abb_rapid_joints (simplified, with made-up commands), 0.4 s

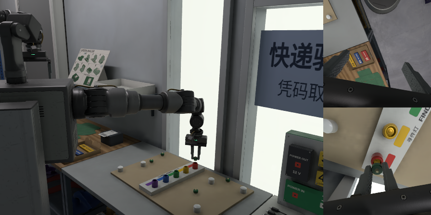R joints 70 78 -90 55 -72 7 93, 362 -752 100, 0 0 -100, 41 91 0, 22. L joints 159 -5 -137 92 -28 67 -164, 456 28 540, 0 0 -100, 0 100 0, 110. Torso joints 806. Base. Camera -973 -304 737, 95 -19 -25, -19 -98 0
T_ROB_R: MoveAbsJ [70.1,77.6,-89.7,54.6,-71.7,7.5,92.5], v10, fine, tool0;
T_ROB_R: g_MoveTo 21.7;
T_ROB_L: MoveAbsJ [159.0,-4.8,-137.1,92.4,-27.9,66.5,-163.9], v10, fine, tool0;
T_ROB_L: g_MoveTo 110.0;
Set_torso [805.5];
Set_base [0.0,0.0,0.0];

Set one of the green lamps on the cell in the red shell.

T_ROB_R: MoveAbsJ [66.9,76.3,-90.0,53.2,-68.5,8.8,92.9], v60, fine, tool0;
T_ROB_R: g_MoveTo 17.4;
Set_base [0.1,0.0,0.0];
